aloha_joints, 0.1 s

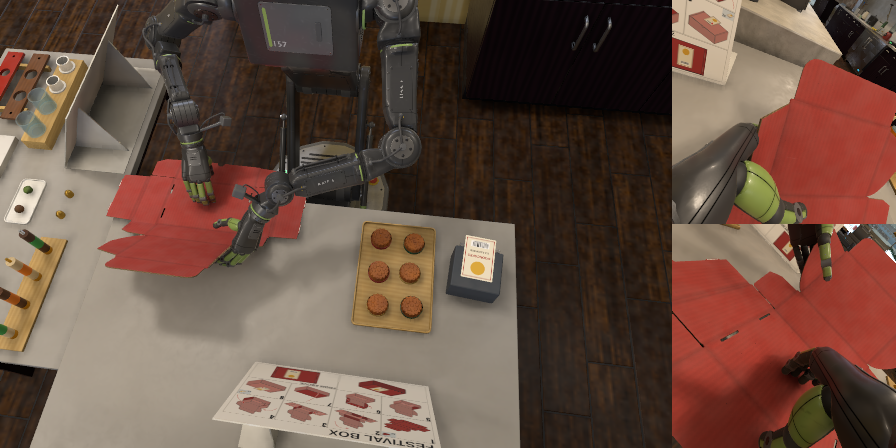R joints -25 43 -7 129 24 -55 18, 322 -256 799, 2 1 -100, 97 26 2, 81, tips 15 0 124, 21 93 125, 3 99 124, -12 93 122, -28 94 107. L joints 58 12 -82 81 30 -39 120, 532 -157 901, -2 -84 -54, -94 -16 29, 68, tips 15 -6 125, 21 -91 125, 4 -88 125, -12 -88 122, -28 -90 109. Torso joints 460. Base. Camera 973 243 2011, -43 -9 -90, -14 99 -4
[1.014, 0.201, -1.430, 1.418, 0.529, -0.684, 2.094, 0.71, 0.015, -0.006, 0.125, 0.021, -0.091, 0.125, 0.004, -0.088, 0.125, -0.012, -0.088, 0.122, -0.028, -0.090, 0.109, -0.433, 0.755, -0.119, 2.251, 0.411, -0.959, 0.320, 0.84, 0.015, 0.000, 0.124, 0.021, 0.093, 0.125, 0.003, 0.099, 0.124, -0.012, 0.093, 0.122, -0.028, 0.094, 0.107, 0.460, 0.000, 0.000, 0.000]

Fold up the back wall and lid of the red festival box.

[0.936, 0.197, -1.384, 1.601, 0.216, -0.900, 2.244, 0.71, 0.015, -0.006, 0.125, 0.022, -0.089, 0.125, 0.004, -0.088, 0.125, -0.012, -0.089, 0.122, -0.028, -0.090, 0.109, -0.420, 0.758, -0.134, 2.232, 0.429, -0.978, 0.317, 0.80, 0.015, 0.001, 0.124, 0.021, 0.093, 0.125, 0.004, 0.092, 0.126, -0.012, 0.094, 0.122, -0.028, 0.094, 0.107, 0.459, 0.000, 0.000, 0.000]
